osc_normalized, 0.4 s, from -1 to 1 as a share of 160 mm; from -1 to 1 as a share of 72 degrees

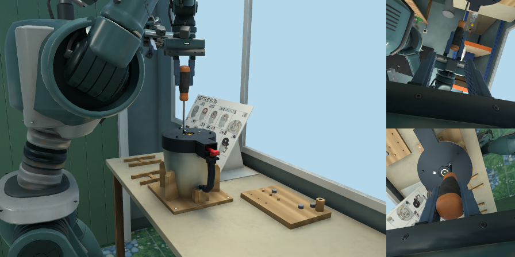R 341 17 1143, 0 0 -100, -98 20 0, 29. L 350 201 1230, -18 -87 -46, 98 -16 -9, 46. Base. Camera -63 -829 1207, 45 87 -21, 89 -46 1

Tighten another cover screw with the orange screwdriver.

[0.001, -0.007, 0.053, -0.001, 0.005, 0.244, 1.00, 0.000, 0.000, 0.000, 0.000, 0.000, 0.000, 0.15, 0.000, 0.000, 0.000]
